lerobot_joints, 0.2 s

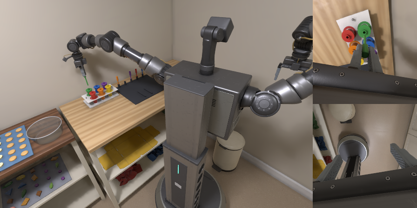R joints -31 140 54 119 -75 40 160, 426 -310 272, 0 0 -100, 0 -100 0, 110. L joints 25 125 -107 43 -43 75 -1, -114 865 236, 1 0 -100, 63 78 0, 15. Torso joints 686. Base. Camera -635 -289 754, 60 54 -59, 63 -77 -7
{"right_j1.pos": -31.3, "right_j2.pos": 140.2, "right_j3.pos": 54.1, "right_j4.pos": 118.5, "right_j5.pos": -75.4, "right_j6.pos": 40.1, "right_j7.pos": 159.9, "right_grip.pos": 100, "left_j1.pos": 25.1, "left_j2.pos": 124.7, "left_j3.pos": -107.4, "left_j4.pos": 42.9, "left_j5.pos": -42.9, "left_j6.pos": 75.2, "left_j7.pos": -0.8, "left_grip.pos": 13, "t1.pos": 685.9, "forward.pos": 0.0, "left.pos": 0.0, "turn_left.pos": 0.0}

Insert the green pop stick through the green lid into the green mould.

{"right_j1.pos": -31.4, "right_j2.pos": 140.2, "right_j3.pos": 54.0, "right_j4.pos": 118.5, "right_j5.pos": -75.4, "right_j6.pos": 40.0, "right_j7.pos": 159.7, "right_grip.pos": 100, "left_j1.pos": 26.9, "left_j2.pos": 124.4, "left_j3.pos": -107.9, "left_j4.pos": 43.7, "left_j5.pos": -43.1, "left_j6.pos": 72.9, "left_j7.pos": -0.9, "left_grip.pos": 8, "t1.pos": 686.0, "forward.pos": 0.0, "left.pos": 0.0, "turn_left.pos": 0.0}
